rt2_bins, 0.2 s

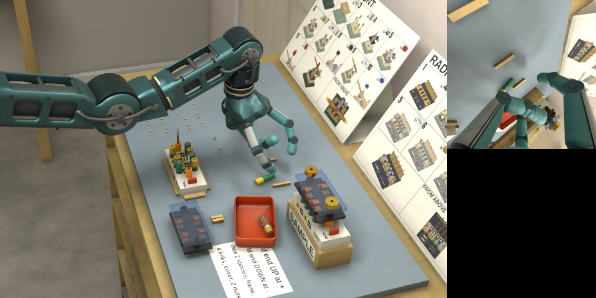R 651 -262 900, 12 -60 -79, 10 -78 61, 56, tips 0 29 107, 35 20 153, -35 20 153. Base. Camera -174 -954 1737, 56 57 -61, 72 -69 2

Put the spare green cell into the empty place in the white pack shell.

0 121 133 124 138 131 103 157 128 128 128 128 128 128 128 128 128 128 128 128
